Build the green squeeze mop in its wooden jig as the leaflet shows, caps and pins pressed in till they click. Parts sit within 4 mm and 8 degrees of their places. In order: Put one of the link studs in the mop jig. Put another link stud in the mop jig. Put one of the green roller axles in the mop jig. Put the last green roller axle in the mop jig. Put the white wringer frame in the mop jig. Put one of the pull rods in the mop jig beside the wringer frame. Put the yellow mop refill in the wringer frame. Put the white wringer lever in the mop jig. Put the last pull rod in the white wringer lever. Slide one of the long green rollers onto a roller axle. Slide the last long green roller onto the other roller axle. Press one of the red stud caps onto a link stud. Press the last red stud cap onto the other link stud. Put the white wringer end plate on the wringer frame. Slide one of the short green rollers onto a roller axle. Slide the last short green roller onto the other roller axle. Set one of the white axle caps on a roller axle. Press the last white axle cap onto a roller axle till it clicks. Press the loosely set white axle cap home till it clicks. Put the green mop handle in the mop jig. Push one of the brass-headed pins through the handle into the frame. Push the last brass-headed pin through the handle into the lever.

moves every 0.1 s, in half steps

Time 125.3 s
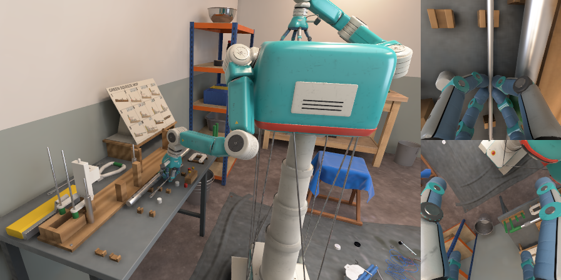C522 R596502543500600500400500509126t500427623i572500623m500572623r428500623e660481546 L460643480479598505412484455009t500511623i512500623m500488623r490500623e529581435

Li494500497
hold
hold
L500474498
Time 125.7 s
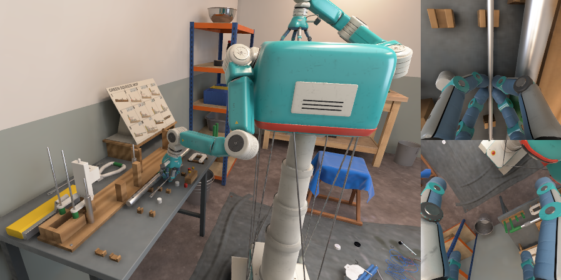C522 R596502543500600500400500509126t500427623i572500623m500572623r428500623e660481546 L460643480479598505412484455009t500511623i512500623m500488623r489500623e529581435

L499450492
L493438470502498502500
L487436447501498504500e506474469
L484440424501498506500t500495498i493500496m500507497r506500497e513466462
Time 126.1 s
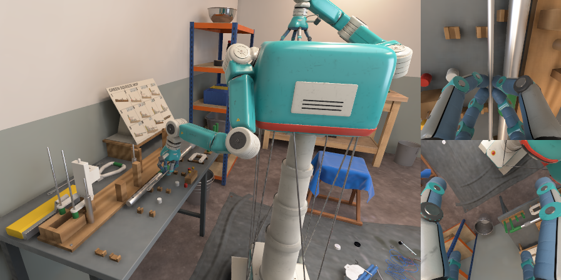C522 R596502543500600500400500509126t500427623i572500623m500572623r428500623e660481546 L459631474477597505413482454009t500511623i511500623m500489623r489500623e530577430

L479448413503498507500i492500495m500508496r507500496
L474450410503498507500t500495497
L465448412501498508500i492500496
L451444424501498508500e489480480
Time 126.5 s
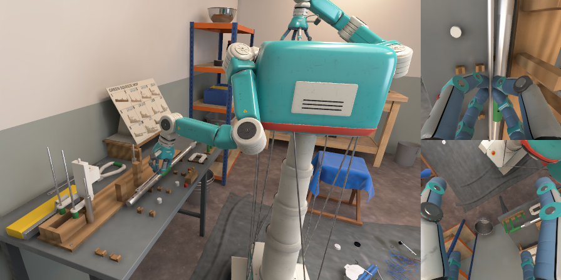C522 R596502543500600500400500509126t500427623i572500623m500572623r428500623e660481546 L453620456472596506415478452008t500510623i511500622m500489623r490500622e532566419

L439442436502496509500r507500497e479510506
L427446454502496509500e457518512
L418448469502496509500e435504502
L412448482503498507500e421492498
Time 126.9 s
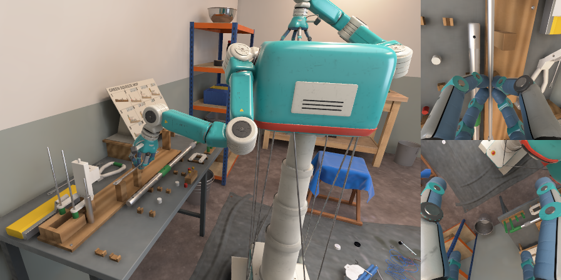C522 R596502543500600500400500509126t500427623i572500623m500572623r428500623e660481546 L438608445466594507418474450008t500510622i511500623m500489623r490500623e524567419

L414454490503498507500
L425462496501498506500
R500498498 L437466499501498506500
L452472497501498504500
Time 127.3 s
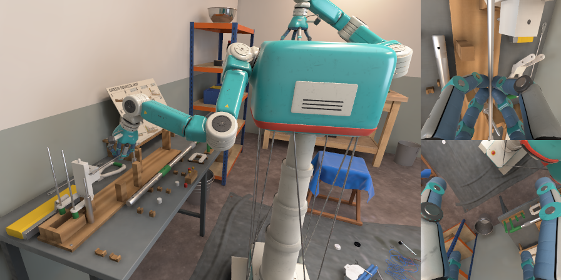C522 R596502543500600500400500509126t500427623i572500623m500572623r428500623e660481546 L421599445462592508419471448008t500510622i511500623m500489623r490500623e509563419

L464480497
L480490496
L492496497
L498498498
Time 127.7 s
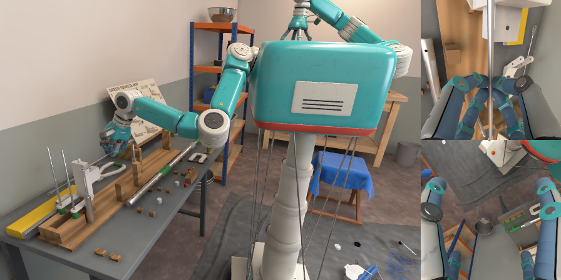C522 R596502543500600500400500509126t500427623i572500623m500572623r428500623e660481546 L416597444461592508420470448008t500510622i511500623m500489623r490500623e504562419

hold
hold
hold
L500500498
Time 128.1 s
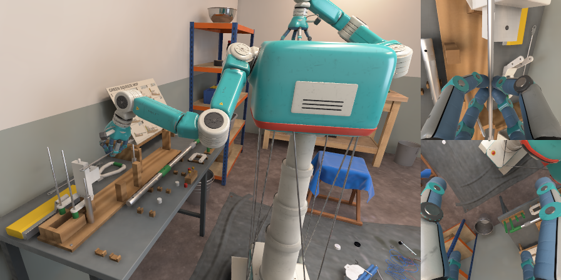C522 R596502543500600500400500509126t500427623i572500623m500572623r428500623e660481546 L416597444461592508420470448008t500510622i511500623m500489623r490500623e504562419

hold
L500500498
hold
hold
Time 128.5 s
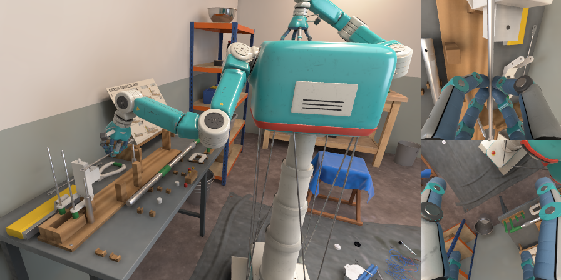C522 R596502543500600500400500509126t500427623i572500623m500572623r428500623e660481546 L416597444461592508420470448008t500510622i511500623m500489623r490500623e505562419

hold
L498500498502500500500
L499506496
L501510496502500500500e502512509
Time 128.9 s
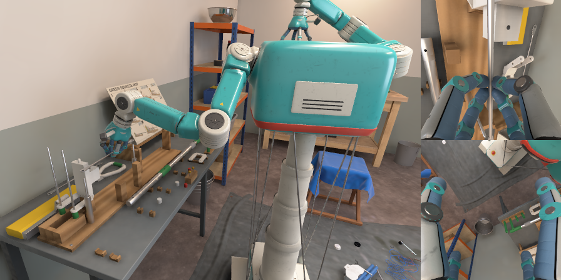C522 R596502543500600500400500509126t500427623i572500623m500572623r428500623e660481546 L416598444461591509420471447008t500510622i511500623m500489623r490500623e505562419

L501510496504500499500e502512509
L501508494
L501508494
L501510496504502499500
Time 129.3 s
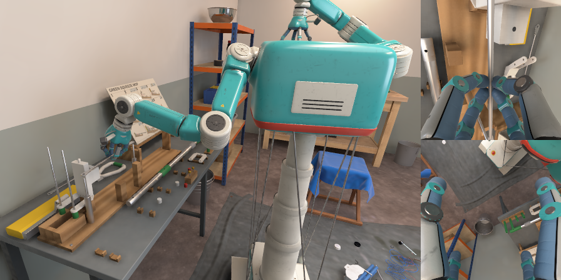C522 R596502543500600500400500509126t500427623i572500623m500572623r428500623e660481546 L417600444461591510420472447008t500510622i511500623m500489623r490500623e506564420

L501510496
L499510496
L498510498t500497499i495500498m501507497r505500497
L498510498
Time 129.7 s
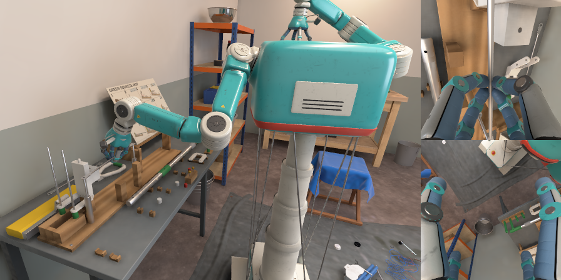C522 R596502543500600500400500509126t500427623i572500623m500572623r428500623e660481546 L417603444462591512419473447008t500510622i511500623m500489623r490500623e506564420

L498510498m501506497
L500510498
Lm501506497
L498500498
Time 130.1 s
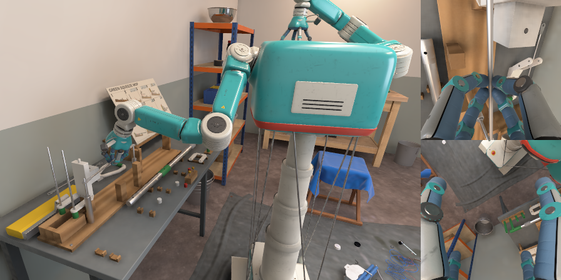C522 R596502543500600500400500509126t500427623i572500623m500572623r428500623e660481546 L417605444462592512419473447009t500511623i512500623m500489623r490500622e507565421

hold
hold
hold
hold
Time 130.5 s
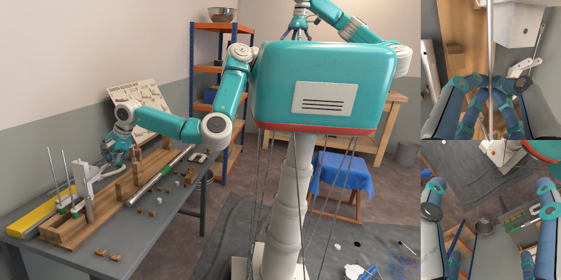C522 R596502543500600500400500509126t500427623i572500623m500572623r428500623e660481546 L417605444462592512419473447009t500511623i512500623m500489623r490500622e507565421

hold
L498496498
hold
hold
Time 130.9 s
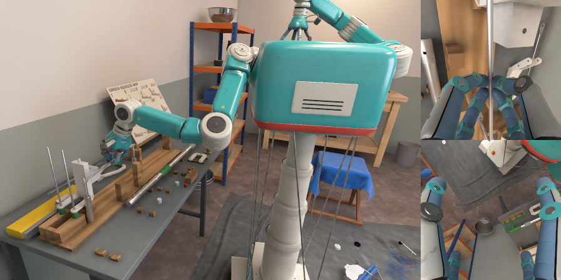C522 R596502543500600500400500509126t500427623i572500623m500572623r428500623e660481546 L417604444462591512419473447009t500511623i512500623m500489623r490500622e507565421

hold
L498516498
L498534498
L500544498
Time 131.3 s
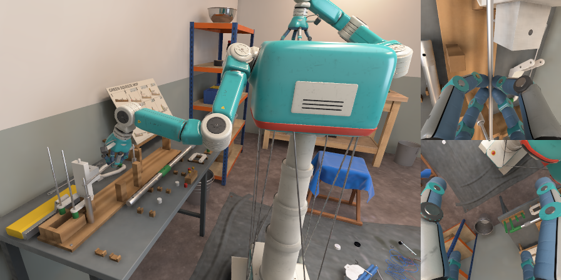C522 R597502543500600500400500509126t500427623i572500623m500572623r428500623e660481546 L416608444462591512419473447009t500511623i512500623m500489623r490500622e507566421

L500546498e505524519
L500540498
L498528498
L498514498
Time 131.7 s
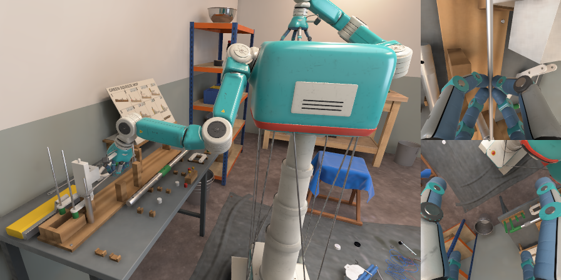C522 R596502543500600500400500509126t500427623i572500623m500572623r428500623e660481546 L417617444462592512419473447009t500511623i512500623m500489623r490500622e508570424

hold
Li494500497m501507497r504500498
hold
Lt500497499i495500498m501505498r503500499
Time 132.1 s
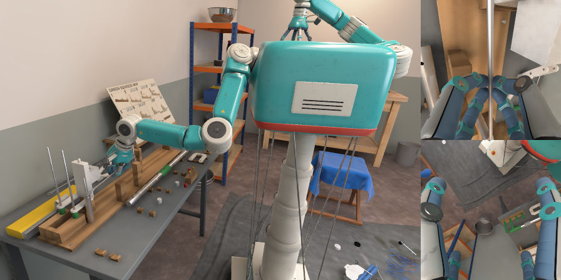C522 R597502543500600500400500509126t500427623i572500623m500572623r428500623e660481546 L417617444462592512419473447009t500511623i512500623m500489623r489500623e508570424

Lt500499499i499500499m500502499r501500499
Lt500501500i501500500m500499500r499500500
Lt500502500i502500500m500498500r498500500
Lt500503500i503500500m500497500r497500500
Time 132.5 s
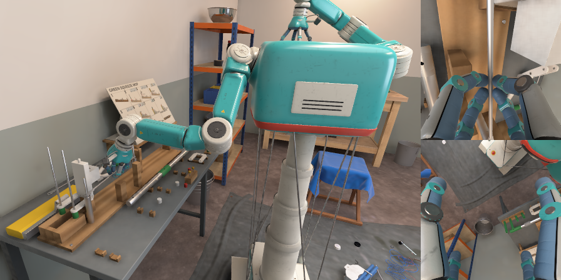C522 R597502543500600500400500509126t500427623i572500623m500572623r428500623e660481546 L417617444462592512419473447012t500512623i513500623m500487623r488500623e508570424

Lt500504500i504500500m500496500r496500500
Lr497500500
hold
hold
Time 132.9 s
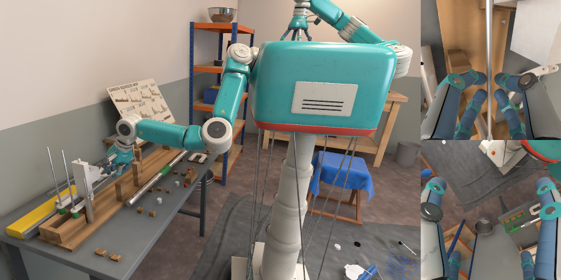C522 R597502543500600500400500509126t500427623i572500623m500572623r428500623e660481546 L417617444462591512419473447019t500516623i517500623m500484623r485500623e508570424

Lt500501500r499500500
hold
hold
L509478494t500508500i508500500m500492500r491500500
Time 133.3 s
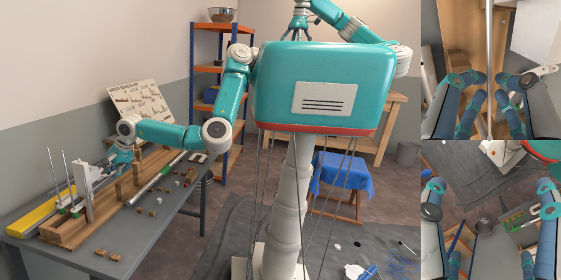C522 R597502543500600500400500509126t500427623i572500623m500572623r428500623e660481546 L417617444462592512419473447020t500517623i517500623m500483623r484500623e508570424

L518454491500498500500t500512500i512500500m500488500r487500500
L517440487502486498500
L506438487505472495500e495492495
L492452490508456491500e476502508
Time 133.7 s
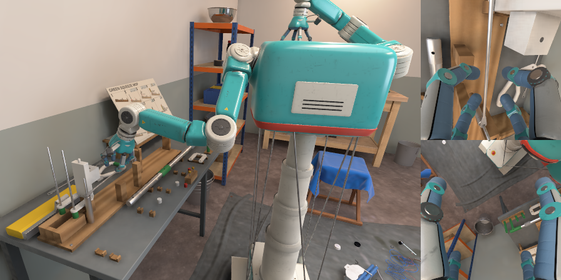C522 R597502543500600500400500509126t500427623i572500623m500572623r428500623e660481546 L420605441461592509425475438042t500528623i528500623m500473623r473500623e510567421

L477468494508446491500e462506517
L471476493507442493500e457508523
L469478490509442496500e456508527
L471478493509442498500e456508529
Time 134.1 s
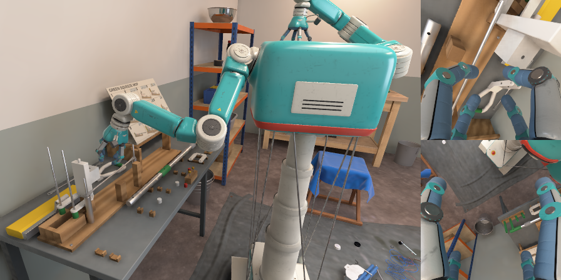C522 R597502543500600500400500509126t500427623i572500623m500572623r428500623e660481546 L414600440464593498457482412044t500528623i529500623m500471624r471500623e501568425

L471476491506442499500e456506529
L471478491506440501500
L469478492508440503500
L469478492507442505500
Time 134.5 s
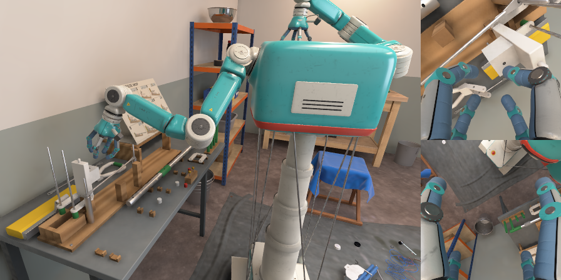C522 R597502543500600500400500509126t500427623i572500623m500572623r428500623e660481546 L408595438466593486500486401044t500528623i529500623m500471624r471500623e493569431

L471478491507442507500
L471476491505442507500
L471476491504442509500e458502541
L471478493504442511500
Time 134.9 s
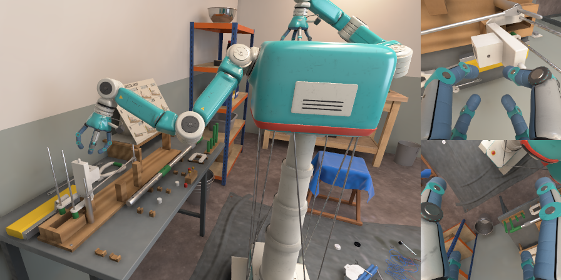C522 R597502543500600500400500509126t500427623i572500623m500572623r428500623e660481546 L402590437468591475544491411044t500528623i529500623m500471624r471500623e484568438

L471478493504442511500
L469476490504442513500
L469478490505442515500
L471478491503444515500
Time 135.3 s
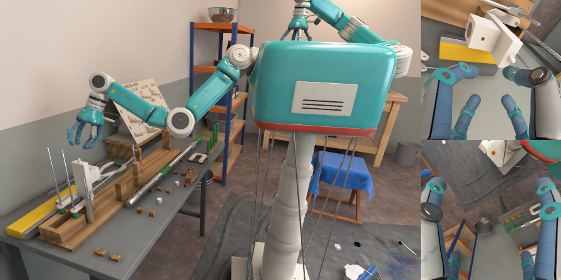C522 R596502543500600500400500509126t500427623i572500623m500572623r428500623e660481546 L395585435472589464578499438044t500528623i529500623m500471624r471500623e475566445

L471478491503444517500
L471478493503442519500
L469478492501444518500
L469476490500446520500
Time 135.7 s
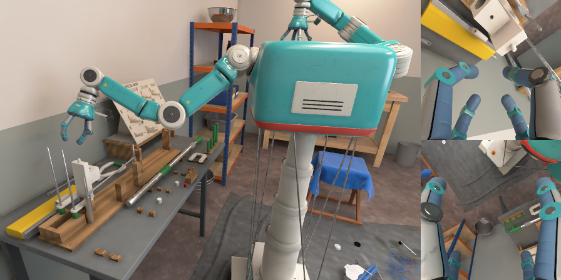C522 R597502543500600500400500509126t500427623i572500623m500572623r428500623e660481546 L389580434478586454596512476044t500528623i529500623m500471624r471500623e467562453

L471476491500446524500
L475480493498452524500
L475482493498458522500
L479484492498464520500
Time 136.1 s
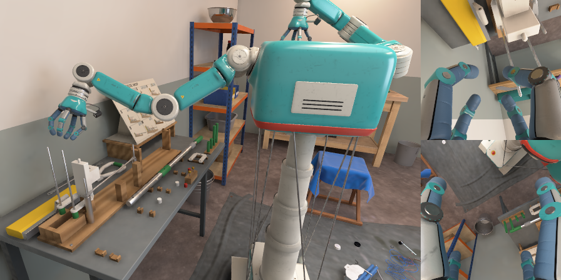C522 R597502543500600500400500509126t500427623i572500623m500572623r428500623e660481546 L384575432482581444595529511044t500528623i529500623m500471624r471500623e461557459

L483486493499468516500
L485488495499476514500
L489492496498482510500
L494496497499490506500
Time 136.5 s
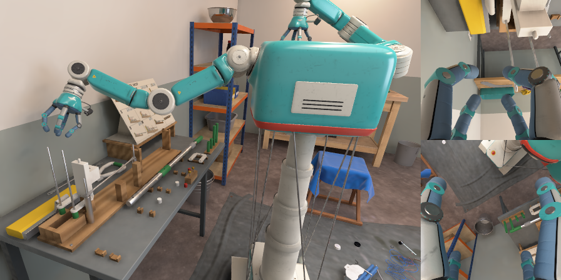C522 R596502543500600500400500509126t500427623i572500623m500572623r428500623e660481546 L381573431484578440587540529044t500528623i529500623m500471624r471500623e458553462

L496498497
hold
hold
hold
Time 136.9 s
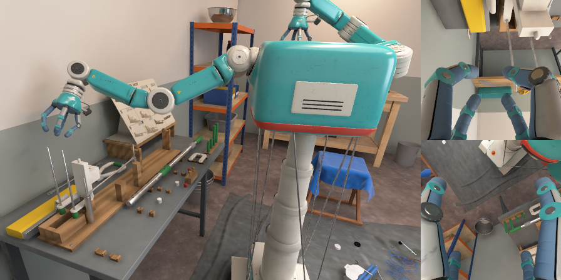C522 R596502543500600500400500509126t500427623i572500623m500572623r428500623e660481546 L380573431484578439586541530044t500528623i529500623m500471624r471500623e458552462

R498504498 L498504498
R499514496e502522502 L498514498e499518508
R501524496e502534502 L498526498e499532506
R500534498e502544502 L500536498e499540506
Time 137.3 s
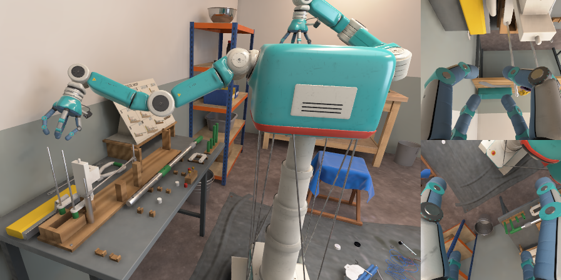C522 R597506543500600500400500509126t500427623i572500623m500572623r428500623e660485546 L380577431484578440586541530044t500528623i529500623m500471624r471500623e458556462

R498542498e503546505 L498542498e501542506
R499548496e505552505 L498550498e501544506
R498542498e503548505 L498546498e501544506
R498538498e503546505 L500540498e501542504
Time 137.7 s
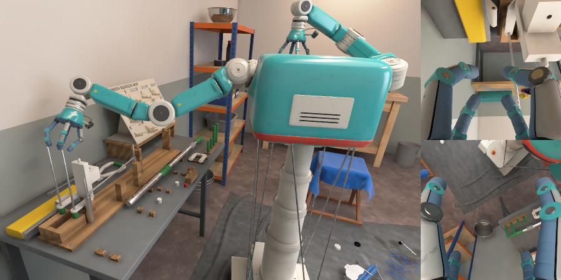C522 R596516543500600500400500509126t500427623i572500623m500572623r428500623e660494547 L380587431484578439586541530044t500528623i529500623m500471624r471500623e458565462

R499534496e502542502 L500534498e499538504
R501536496e503544505 L499536496e499540506
R500534498e502544502 L498536498e499540506
R498536498e501546504 L498538498e499542506
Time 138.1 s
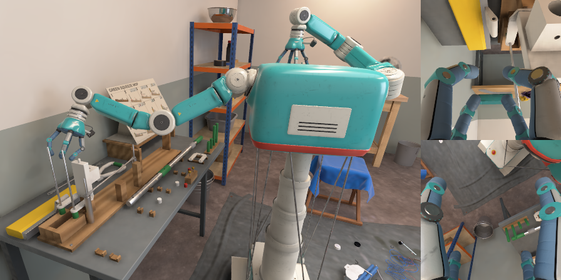C522 R597524543500600500400500509126t500427623i572500623m500572623r428500623e660503547 L380595431484578440586541530044t500528623i529500623m500471624r471500623e458573462

R499538496e501546504 L498538498e499542506
R501540496e503548505 L498540498e499542506
R500540498e503548505 L500540498e499542506
R498538498e503546505 L500540498e501542506
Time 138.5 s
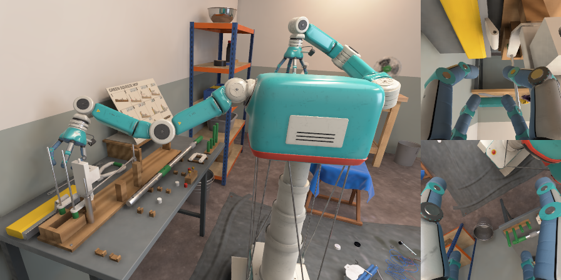C522 R597534543500600500400500509126t500427623i572500623m500572623r428500623e660512548 L380604431484578439586541530044t500528623i529500623m500471624r471500623e458582462

R498534498e501542504 L498536498e499540506
R499538496e501546504 L498540498e499540504
R501538496e503548507 L498540498e499542504
R500538498e503548507 L500542498e501544506
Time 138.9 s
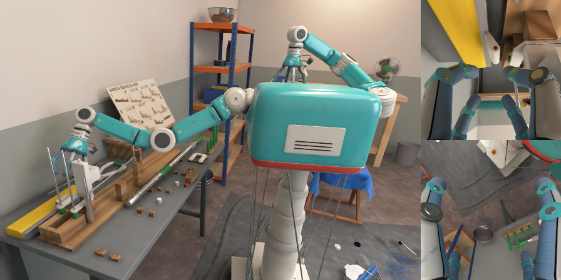C522 R596543543500600500400500509126t500427623i572500623m500572623r428500623e660521548 L380613431484578439586541530044t500528623i529500623m500471624r471500623e458591462

R498534498e501544504 L500538498e499540506
R499532496e501540504 L498534498e499538504
R499526496e499538504 L498526498e497534504
R501514496e500528502 L498516498e497524504
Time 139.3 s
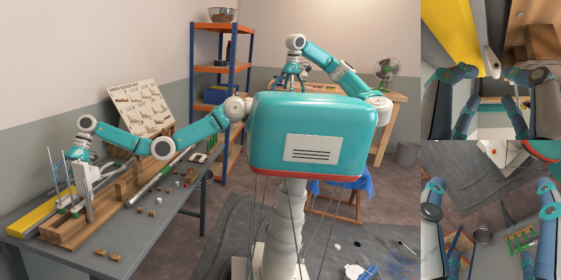C522 R596550543500600500400500509126t500427623i572500623m500572623r428500623e660529549 L380621431484578439586541530044t500528623i529500623m500471624r471500623e458599462

L498506500
hold
hold
hold
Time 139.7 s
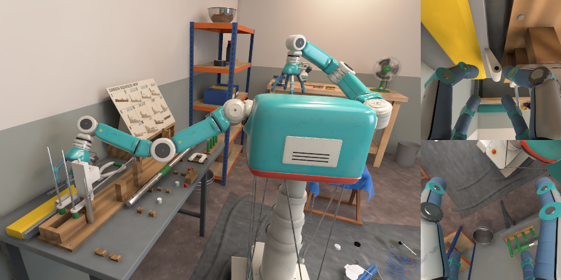C522 R597551543500600500400500509126t500427623i572500623m500572623r428500623e660530549 L380621431484578439586541530044t500528623i529500623m500471624r471500623e458600462

hold
L499516484500496498500
L496534469500494498500
L492542464500494498500
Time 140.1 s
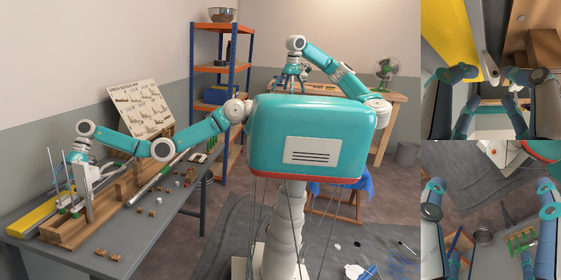C522 R597551543500600500400500509126t500427623i572500623m500572623r428500623e660530549 L380625428486578439586540532044t500528623i529500623m500471624r471500623e458599462

L492542464
L493536470
L496526479
L496512487
